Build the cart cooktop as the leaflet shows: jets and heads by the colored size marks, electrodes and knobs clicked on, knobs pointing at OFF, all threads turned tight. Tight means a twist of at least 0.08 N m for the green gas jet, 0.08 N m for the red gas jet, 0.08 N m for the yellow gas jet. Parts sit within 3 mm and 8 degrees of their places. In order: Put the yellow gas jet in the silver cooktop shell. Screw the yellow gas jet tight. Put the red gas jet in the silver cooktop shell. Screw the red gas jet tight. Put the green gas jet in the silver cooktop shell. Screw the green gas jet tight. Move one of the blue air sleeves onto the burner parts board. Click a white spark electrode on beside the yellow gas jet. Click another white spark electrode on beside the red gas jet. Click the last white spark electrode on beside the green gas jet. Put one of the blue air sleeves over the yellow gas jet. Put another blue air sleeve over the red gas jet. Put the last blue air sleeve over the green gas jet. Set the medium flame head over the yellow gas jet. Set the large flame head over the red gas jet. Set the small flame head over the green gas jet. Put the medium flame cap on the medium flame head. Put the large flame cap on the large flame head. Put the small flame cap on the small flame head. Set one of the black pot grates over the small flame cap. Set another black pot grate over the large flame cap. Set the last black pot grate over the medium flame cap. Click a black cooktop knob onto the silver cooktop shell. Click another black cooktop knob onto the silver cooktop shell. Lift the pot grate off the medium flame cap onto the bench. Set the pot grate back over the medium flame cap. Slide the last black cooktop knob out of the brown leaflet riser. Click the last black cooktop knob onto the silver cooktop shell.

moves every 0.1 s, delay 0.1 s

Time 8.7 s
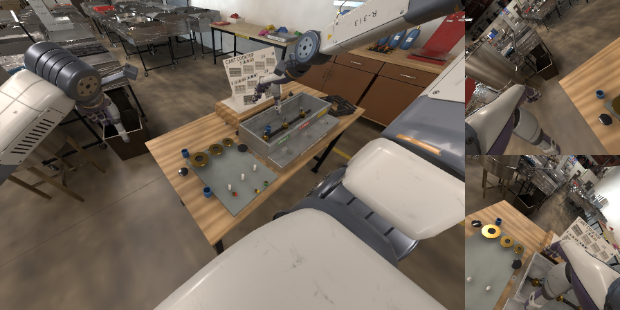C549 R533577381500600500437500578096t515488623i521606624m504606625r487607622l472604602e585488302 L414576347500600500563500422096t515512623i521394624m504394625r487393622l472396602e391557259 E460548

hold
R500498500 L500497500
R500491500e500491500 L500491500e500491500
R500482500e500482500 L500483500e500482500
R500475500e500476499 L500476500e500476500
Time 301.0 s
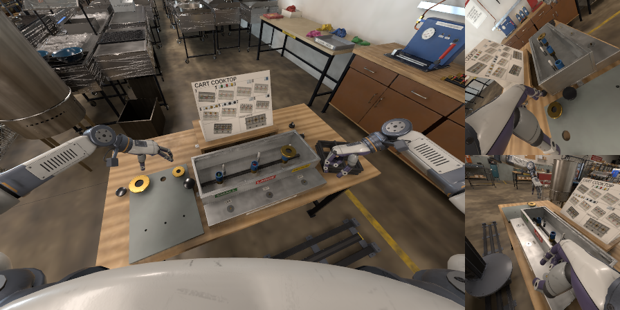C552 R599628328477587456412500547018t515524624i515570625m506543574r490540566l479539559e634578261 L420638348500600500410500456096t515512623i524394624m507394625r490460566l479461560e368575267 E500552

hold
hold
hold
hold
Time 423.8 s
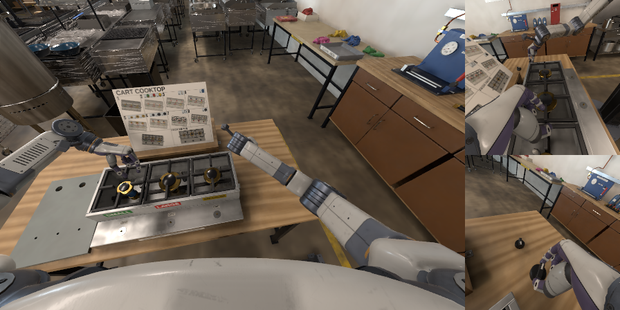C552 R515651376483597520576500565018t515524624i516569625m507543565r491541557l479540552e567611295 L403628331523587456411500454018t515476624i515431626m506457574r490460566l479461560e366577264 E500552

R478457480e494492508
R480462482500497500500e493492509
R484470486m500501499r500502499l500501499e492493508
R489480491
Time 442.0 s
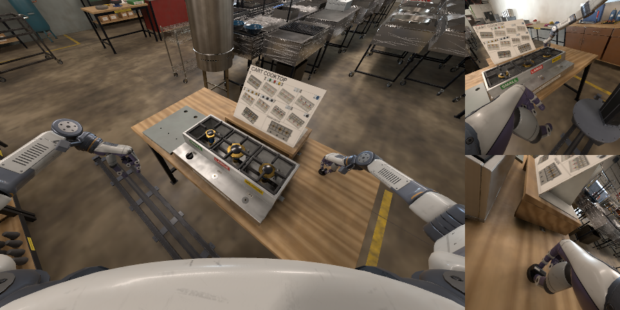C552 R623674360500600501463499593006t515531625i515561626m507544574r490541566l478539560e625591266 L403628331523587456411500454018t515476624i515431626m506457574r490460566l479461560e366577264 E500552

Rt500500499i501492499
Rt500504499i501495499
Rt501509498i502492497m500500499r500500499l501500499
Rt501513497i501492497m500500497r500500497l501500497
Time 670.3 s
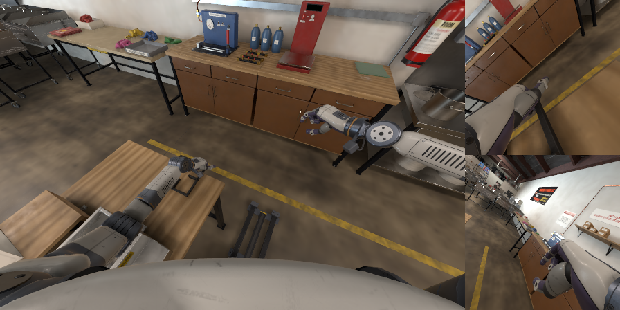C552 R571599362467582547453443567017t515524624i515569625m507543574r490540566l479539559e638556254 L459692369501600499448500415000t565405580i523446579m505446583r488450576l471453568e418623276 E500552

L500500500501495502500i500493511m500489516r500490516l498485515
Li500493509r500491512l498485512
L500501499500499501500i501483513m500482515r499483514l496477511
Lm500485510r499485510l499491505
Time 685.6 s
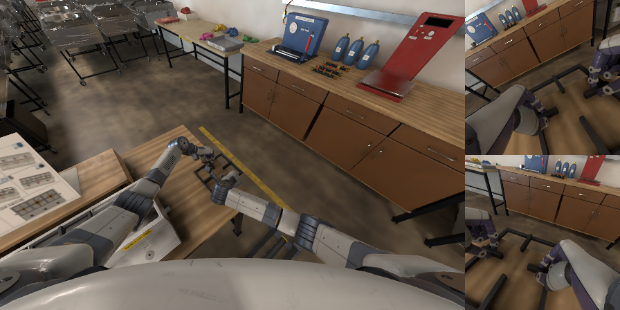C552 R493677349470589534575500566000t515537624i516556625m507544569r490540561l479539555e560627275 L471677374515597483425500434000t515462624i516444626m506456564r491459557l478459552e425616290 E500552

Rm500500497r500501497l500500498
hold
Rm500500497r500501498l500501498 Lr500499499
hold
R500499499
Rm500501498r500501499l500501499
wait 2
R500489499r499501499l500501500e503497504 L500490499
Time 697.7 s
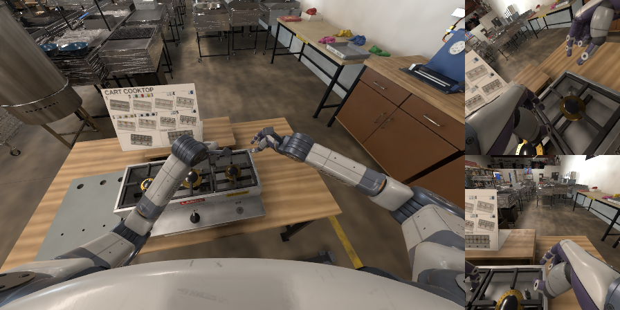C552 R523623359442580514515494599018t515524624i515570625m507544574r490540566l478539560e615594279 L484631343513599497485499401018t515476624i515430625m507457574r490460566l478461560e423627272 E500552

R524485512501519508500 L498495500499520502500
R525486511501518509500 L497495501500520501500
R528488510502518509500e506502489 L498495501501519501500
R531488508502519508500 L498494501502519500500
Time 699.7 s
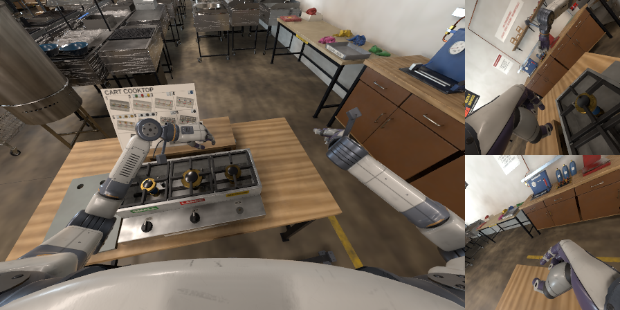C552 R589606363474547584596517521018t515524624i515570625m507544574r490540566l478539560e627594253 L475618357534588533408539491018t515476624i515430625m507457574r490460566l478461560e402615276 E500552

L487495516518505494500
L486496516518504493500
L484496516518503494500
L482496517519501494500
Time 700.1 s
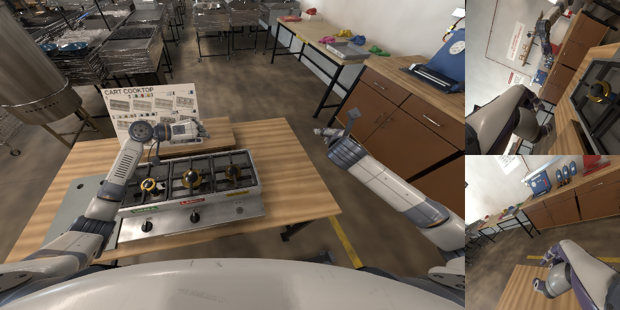C552 R589606363474547584596517521018t515524624i515570625m507544574r490540566l478539560e627594253 L470615364545574551412548508018t515476624i515430625m507457574r490460566l478461560e403617273 E500552

L481496517519500495500
L480497517519499495500
L478497517519497496500
L477497517519495496500
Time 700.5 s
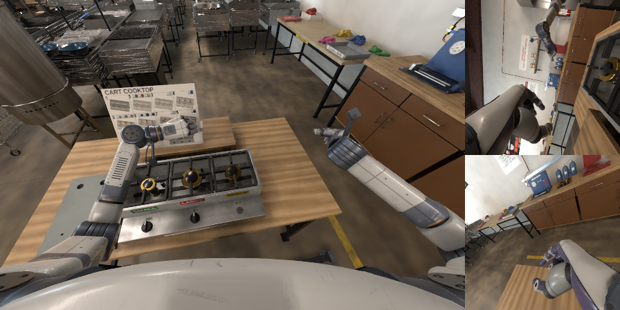C552 R589606363474547584596517521018t515524624i515570625m507544574r490540566l478539560e627594253 L462613372550554568416551521018t515476624i515430625m507457574r490460566l478461560e406620271 E500552

L476497516518495496500
L479498514516495497500
L485499510511497498500
hold
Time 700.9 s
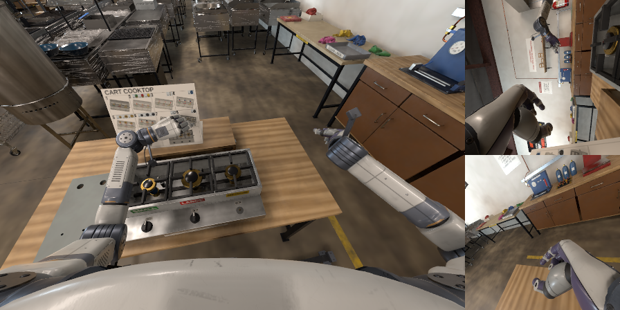C552 R589606363474547584596517521018t515524624i515570625m507544574r490540566l478539560e627594253 L454611379547535581417549527018t515476624i515430625m507457574r490460566l478461560e410623270 E500552

L498499501501499500500
L500499500
hold
B500503501
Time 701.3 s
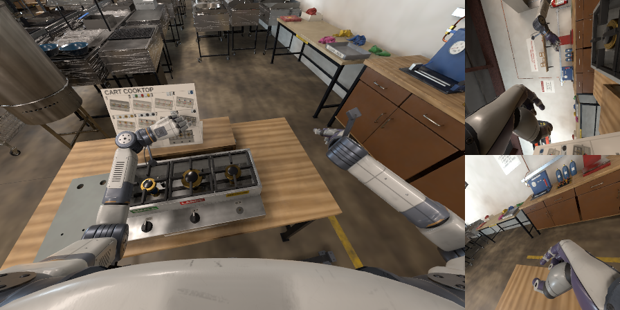C552 R589606363474547584596517521018t515524624i515570625m507544574r490540566l478539560e627594253 L452611380546531583417549528018t515476624i515430625m507457574r490460566l478461560e411623271 E500552

B498511505
B495522510
B494534515
B493545519
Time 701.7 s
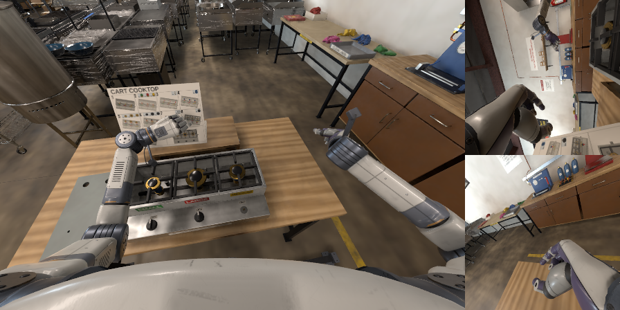C552 R589606363473547584596517521018t515524624i515570625m507544574r490540566l478539560e627594253 L452611380546531583417549527018t515476624i515430625m507457574r490460566l478461560e412623271 E500552

B491555522
B491561525
B492565527
B493567528
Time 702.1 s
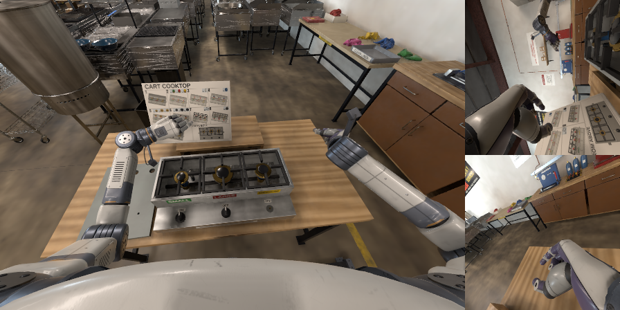C552 R589606363474547584596517521018t515524624i515570625m507544574r490540566l478539560e627594253 L452611380546531583417549527018t515476624i515430625m507457574r490460566l478461560e411623270 E500552

B494567528
B496564527
B498558525
B499550522
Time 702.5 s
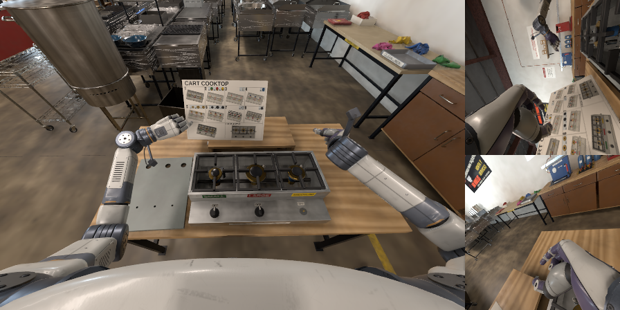C552 R589606363474547584596517521018t515524624i515570625m507544574r490540566l478539560e627594253 L452611380546531583417549528018t515476624i515430625m507457574r490460566l478461560e412623270 E500552

B499541518
B500531513
B501520508
hold
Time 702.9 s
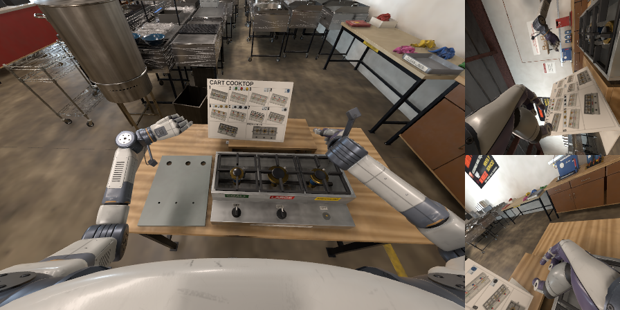C552 R589605363474547584596517521018t515524624i515570625m507544574r490540566l478539560e629594253 L452611380546531583417549528018t515476624i515430625m507457574r490460566l478461560e413623271 E500552

hold
hold
hold
hold
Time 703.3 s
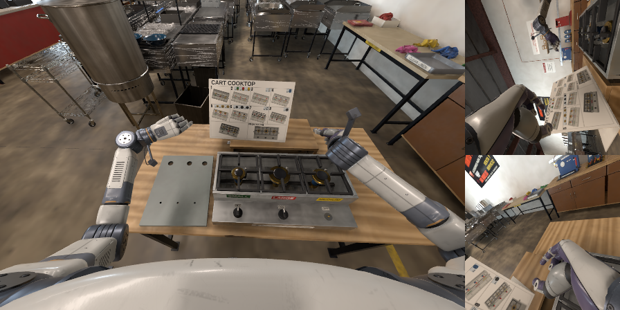C552 R589606363474547584596517521018t515524624i515570625m507544574r490540566l478539560e626594253 L452611380546531583417549528018t515476624i515430625m507457574r490460566l478461560e410623270 E500552

hold
hold
hold
hold
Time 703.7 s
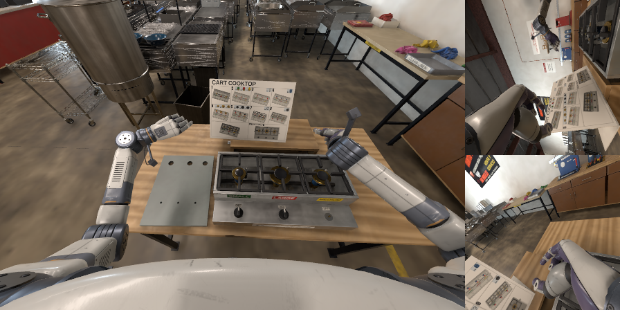C552 R589606363474547584596517521018t515524624i515570625m507544574r490540566l478539560e627594253 L452611380546531583417549528018t515476624i515430625m507457574r490460566l478461560e412623270 E500552

hold
hold
Rt500499501i500502501m499500502
Rt500491502i500512502m499499512r500500504l501499501
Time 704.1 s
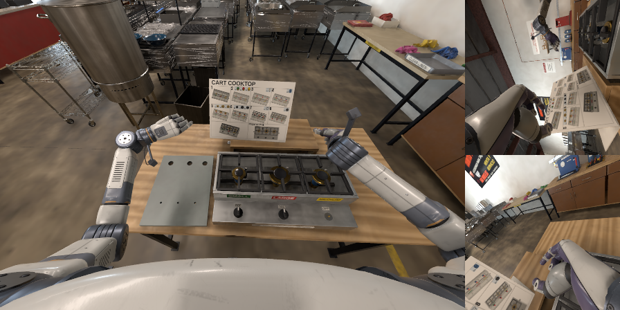C552 R589606363474547584596517521018t515524624i515570625m507544574r490540566l478539560e627594253 L452611380546531583417549528018t515476624i515430625m507457574r490460566l478461560e411623270 E500552

Rt500478502i501521502m498513535r499503528l501498516
Rt500469499i502529498m498543547r497531552l499512540
Rt500473497i503524497m498555537r497558550l494544546
Ri505515497m500546517r499558528l492565526
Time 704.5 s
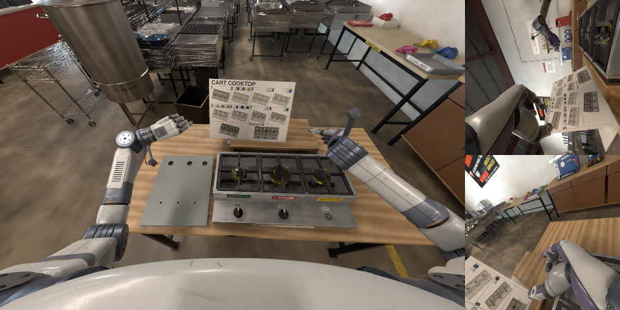C552 R589606363474547584596517521067t515499626i517596626m504567618r488552608l479541589e627594253 L452611380546531583417549528018t515476624i515430625m507457574r490460566l478461560e411623270 E500552

Rt500493498m500527502r500540505l493549506
Rm500513500r500518498l498527493
Rl500509495
Rr500503499l501505497
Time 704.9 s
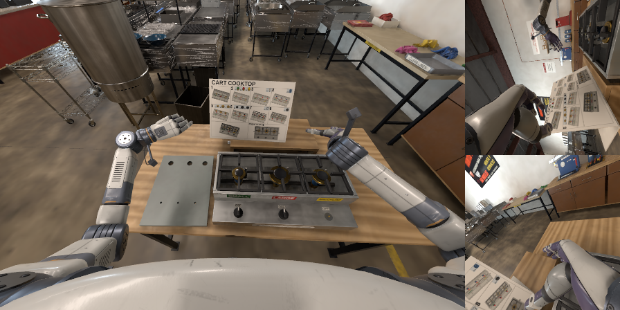C552 R589606363474547584596517521096t515488623i521606624m504605625r487605622l471600605e627594253 L452611380546531583417549528018t515476624i515430625m507457574r490460566l478461560e411623270 E500552

hold
Re497506499
Re489518496
Re482529494
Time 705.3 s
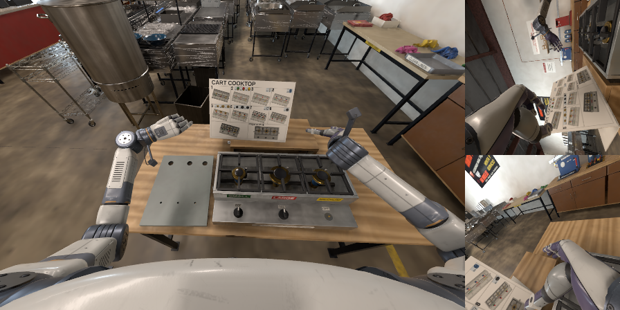C552 R589606363474547584596517521096t515488623i521606624m504606626r487607622l472603603e626595253 L452611380546531583417549528018t515476624i515430625m507457574r490460566l478461560e411623270 E500552

Re476533493
Re473534494
Re470533495
Re466534496
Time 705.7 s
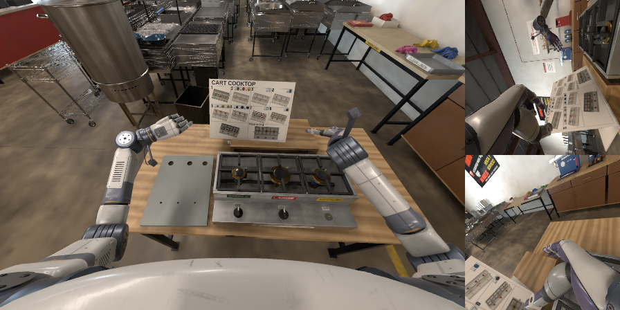C552 R589606363473547584596517521096t515488623i521606624m504606626r487607622l472603603e618607251 L452611380546531583417549528018t515476624i515430625m507457574r490460566l478461560e411623270 E500552

Re464532497
Re467526498
hold
hold
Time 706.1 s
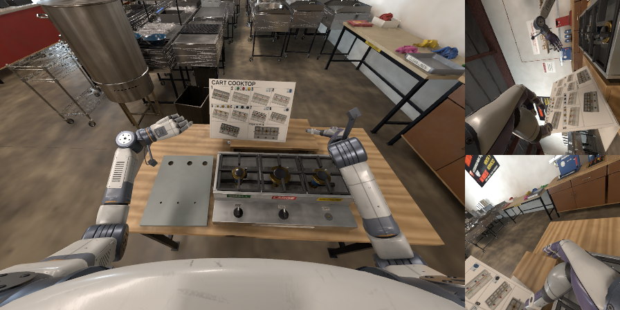C552 R589606363473547584596517521096t515488623i521606624m504606626r487607622l472603603e604620249 L452611380546531583417549528018t515476624i515430625m507457574r490460566l478461560e411623270 E500552

hold
R502502502499503504500 L503506505501501502500
R503503505499507508500 L505513510502502503500
R505505508498510512500 L506519515502502504500
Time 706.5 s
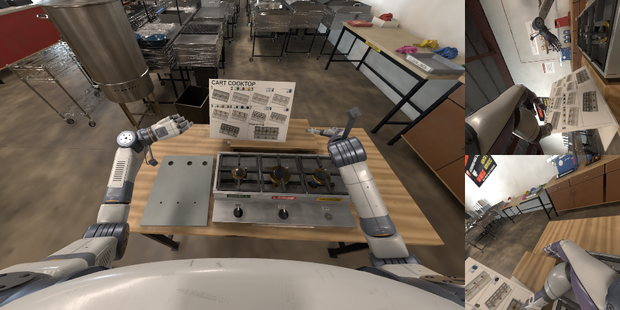C552 R589606363474547584596519519096t515488623i521606624m504606626r487607622l472603603e602621250 L452612381546531583417548528018t515476624i515430625m507457574r490460566l478461560e411623271 E500552

R506506510497512514500 L506521517502502504500
R506507510497513515500 L507521517502503505500
R506507509497513516500 L507521517502503505500
R506506509497513515500 L507520516502503505500
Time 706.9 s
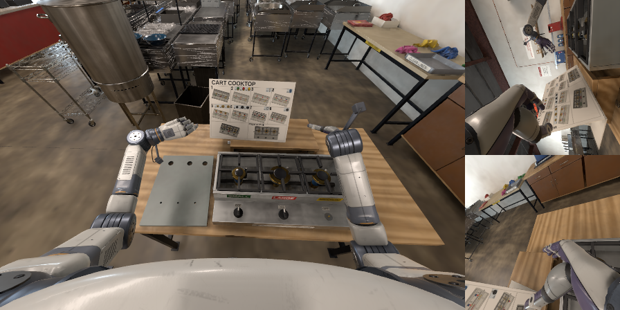C552 R592609367480545587592540501096t515488623i521606624m504606626r488607622l472603603e594624257 L456621388548531582415541533018t515476624i515430625m507457574r490460566l478461560e415621277 E500552

R506506509497513515500 L507521516503502505500
R507506509497513515500e485499520 L507521517503502506500
R507507510497513516500 L507521517502502506500
R507507510497513515500 L507520517502502505500
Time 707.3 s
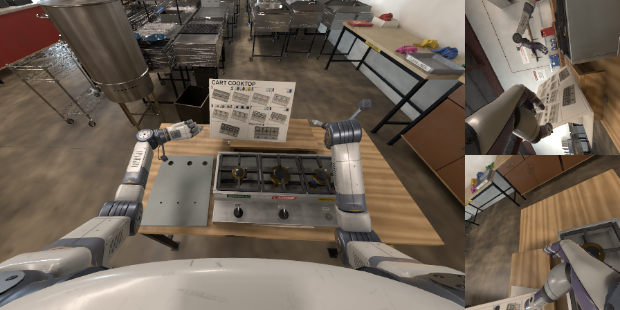C552 R595611371486545588579559483096t515488623i521606624m504606626r488607622l472603603e587625265 L459630395548531582414533538018t515476624i515430625m507457574r490460566l478461560e419618285 E500552

R506506509497513515500 L507521516502503505500
R506506509497513515500 L506520515502503505500
R506506510497513515500 L505517514502502504500
R507506510497512515500 L504510508
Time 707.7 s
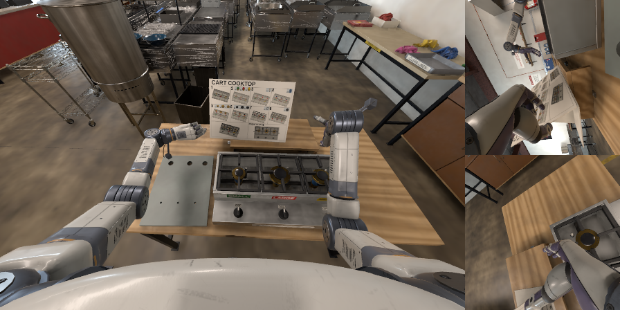C552 R598614375492546589560573468096t515488623i521606624m504606626r488607622l472603603e580623274 L462638401549532581413527542018t515476624i515430625m507457574r490460566l478461560e423611295 E500552

R507506509497513516500 L502503503500500501500
R507506509497513516500e492490518
R506505509497513515500
R506506509497513515500 L499500500
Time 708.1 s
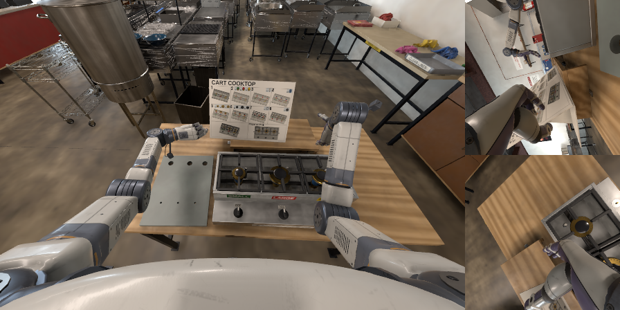C552 R601616378497547588538582457096t515488623i521606624m504606626r488607622l472603603e575620282 L462639402549532581413525543018t515476624i515430625m507457574r490460566l478461560e425608298 E500552

R506507510497513515500
R506507510497513515500
R505508510497512514500
R505516512495509510500
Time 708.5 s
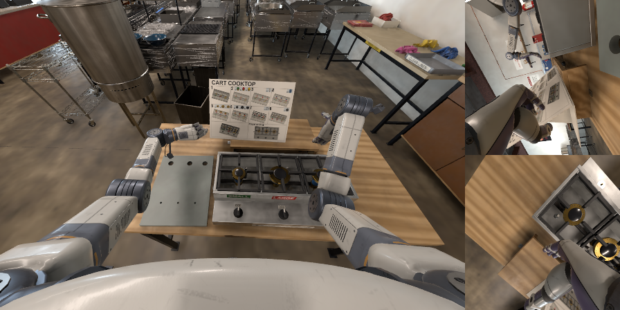C552 R604619382503551586511585449096t515488623i521606624m504606626r488607622l472603603e572615289 L462640402549532581413525543018t515476624i515430625m507457574r490460566l478461560e425608298 E500552

R505523515492505506500
R503525515492502503500
R501521512494501501500
R500513506496500500500
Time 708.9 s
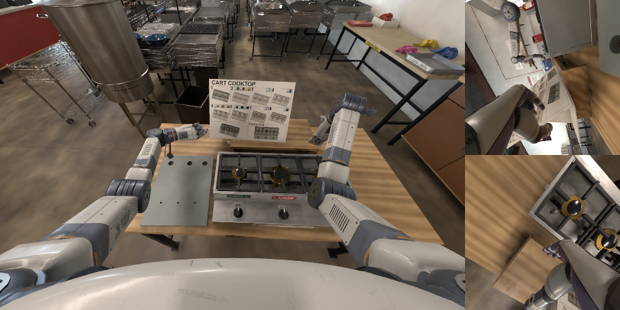C552 R606629388504560580497580440096t515488623i521606624m504606626r488607622l472603603e572609296 L462640402549532581413525543018t515476624i515430625m507457574r490460566l478461560e425608298 E500552

hold
R501499499500500500500
R500499500
R499501500
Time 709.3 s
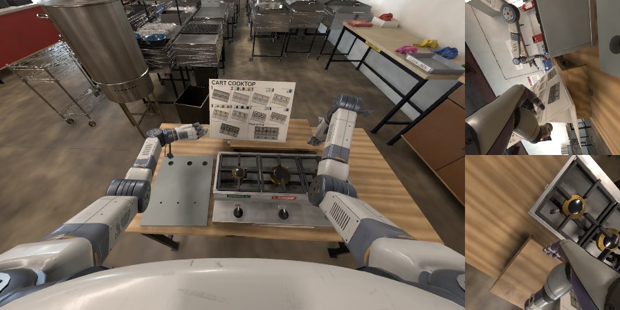C552 R606631389504561579496579439096t515488623i521606624m504606626r488607622l472603603e572608297 L462640402549532581413525543018t515476624i515430625m507457574r490460566l478461560e425608299 E500552

R495507501499500500500
R490513501498500500500
R486517501497500500500
R484519500497500500500
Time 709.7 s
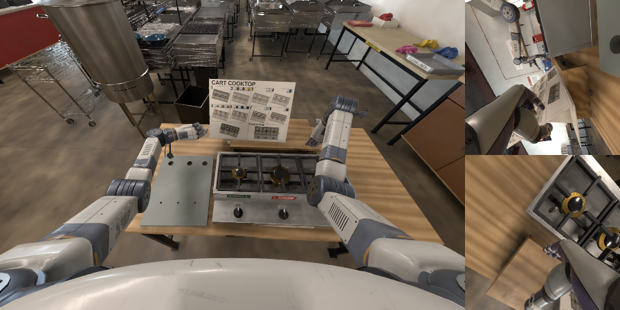C552 R603635389504563578496578437096t515488623i521606624m504606626r488607622l472603603e571608297 L462640402549532581413525543018t515476624i515430625m507457574r490460566l478461560e425608298 E500552

R485519500497500500500
R486519500497500500500e496503498
R489517501497500500500
R492516501496500500500
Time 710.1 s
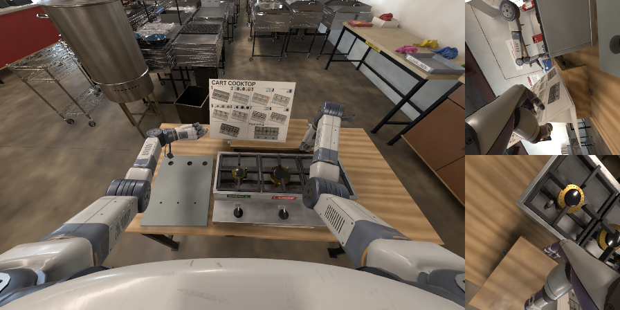C552 R598642389504566575496575434096t515488623i521606624m504606626r488607622l472603603e568610296 L462640402549532581413525543018t515476624i515430625m507457574r490460566l478461560e425608298 E500552

R496515503496500501500
R499514503495500501500
R500513502495500500500
R500513503495500500500
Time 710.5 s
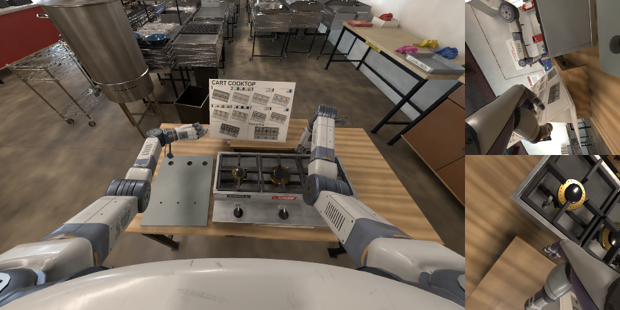C552 R596648390504570571496571430096t515488623i521606624m504606626r488607622l472603603e568608298 L462640402549532581413525543018t515476624i515430625m507457574r490460566l478461560e425608298 E500552

R500514503496500500500
R500513503497500500500
R500513503497500500500
R500513504
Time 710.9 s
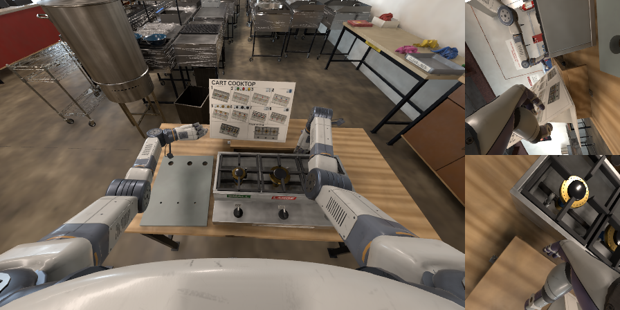C552 R595655391504575567496567426096t515488623i521606624m504606626r488607622l472603603e569604301 L462640402549532581413525543018t515476624i515430625m507457574r490460566l478461560e425608298 E500552

R501513504498500500500
R501513503
R501510504502500500500
R500509504505500500500
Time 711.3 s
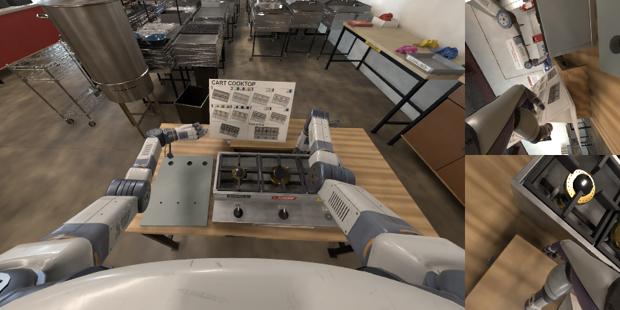C552 R596659393504576565496565424096t515488623i521606624m504606626r488607622l472603603e570600304 L462640402549532581413525543018t515476624i515430625m507457574r490460566l478461560e425608298 E500552

R499507504508500500500
R500506503509500500500
R500504502509500500500
R500502501509500499500
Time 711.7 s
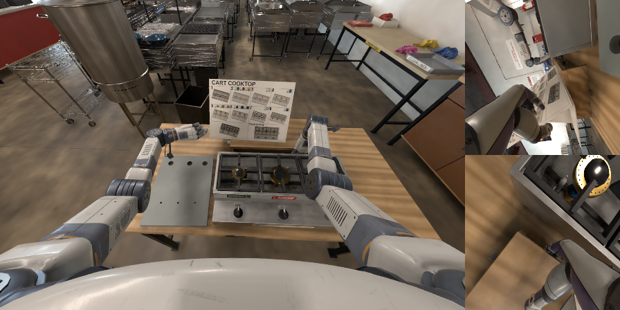C552 R596663395504568573496573432096t515488623i521606624m504606626r488607622l472603603e569604301 L462640402549532581413525543018t515476624i515430625m507457574r490460566l478461560e425608298 E500552

R499502501510500499500
R500502501510500500500
R500501501510500500500
R500500501510500500500
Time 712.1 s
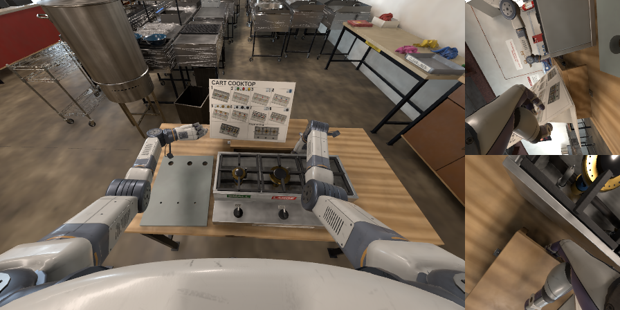C552 R596663395505558581496582442096t515488623i521606624m504606626r488607622l472603603e567611295 L462640402549532581413525543018t515476624i515430625m507457574r490460566l478461560e425608298 E500552

R500500501510500499500
R500500501509500499500
R500500501509500500500
R500499502510500500500
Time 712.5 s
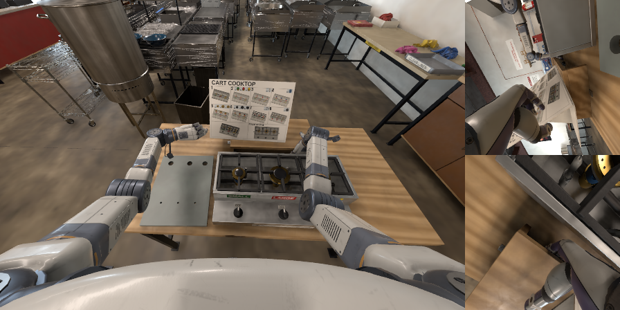C552 R596662396505546588497589454096t515488623i521606624m504606626r488607622l472603603e565616290 L462640402549532581413525543018t515476624i515430625m507457574r490460566l478461560e425608298 E500552

R500500502510500499500
R500499503510500499500
R500500504510500500500
R501499504509500500500e501507491
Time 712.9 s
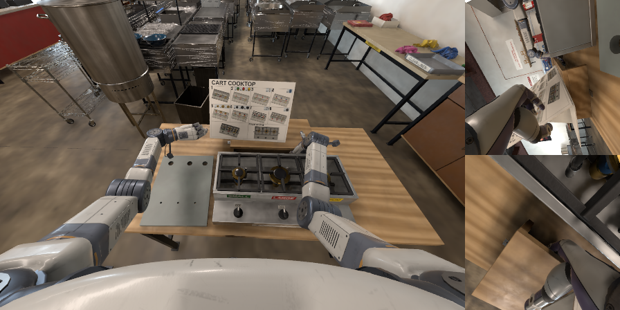C552 R596661398506533594498594467096t515488623i521606624m504606626r488607622l472603603e564620285 L462640402549532581413525543018t515476624i515430625m507457574r490460566l478461560e425608298 E500552

R500500503508500500500e502506492
R501499502507500499500
R500500501
R500500500502500500500
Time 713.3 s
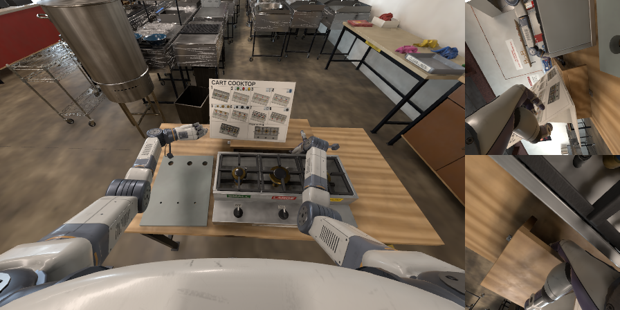C552 R596661399506523597499597477096t515488623i521606624m504606626r488607622l472603603e564622282 L462640402549532581413525543018t515476624i515430625m507457574r490460566l478461560e425608298 E500552

hold
hold
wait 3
R499501501
hold
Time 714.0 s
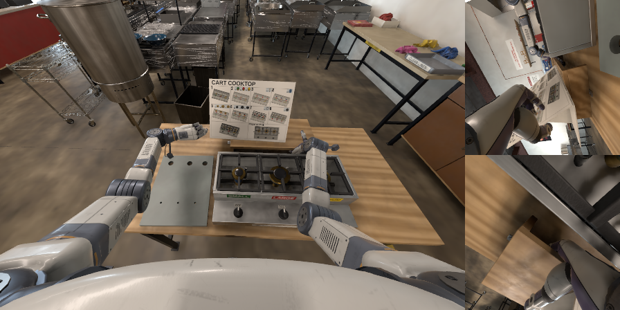C552 R596661399506522597499598478096t515488623i521606624m504606626r488607622l472603603e564622282 L462639402549532581413525543018t515476624i515430625m507457574r490460566l478461560e425608298 E500552

hold
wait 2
R500499501502499500500
R500499501504499500500
R501500502504500500500
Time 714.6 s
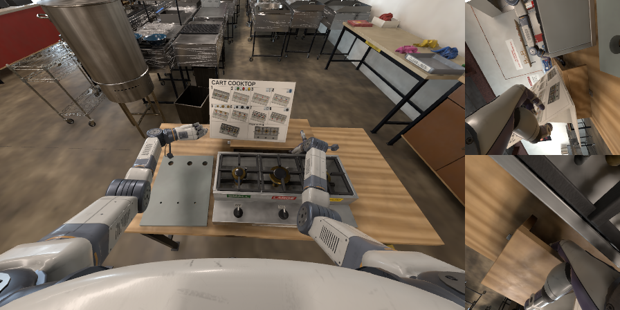C552 R596661399505521598499598479096t515488623i521606624m504606626r488607622l472603603e564622282 L462639402549532581413525543018t515476624i515430625m507457574r490460566l478461560e425608298 E500552

R501500502504500499500
R500500503505500499500
R500501502505500500500
R500501502504500500500
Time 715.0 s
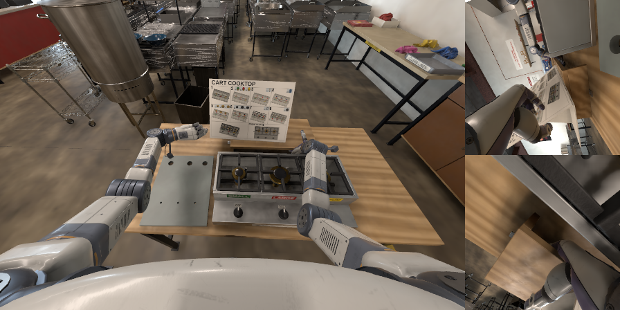C552 R596660400505515599500599485096t515488623i521606624m504606626r488607622l472603603e564623281 L462639402549532581413525543018t515476624i515430625m507457574r490460566l478461560e425608298 E500552

hold
R500500501501500500500
hold
R500500500
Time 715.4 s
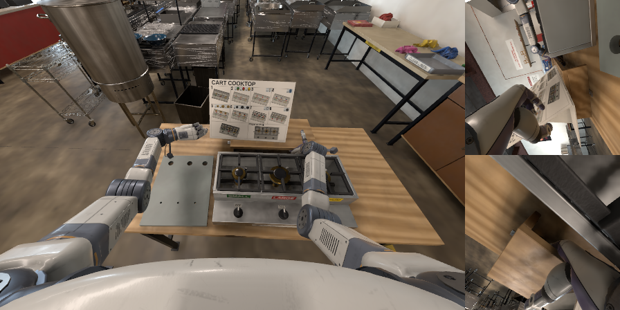C552 R596661401505511599500599489096t515488623i521606624m504606626r488607622l472603603e564623280 L462639402549532581413525543018t515476624i515430625m507457574r490460566l478461560e425608298 E500552

hold
R501500500
R502500500
R504500500
R505500499
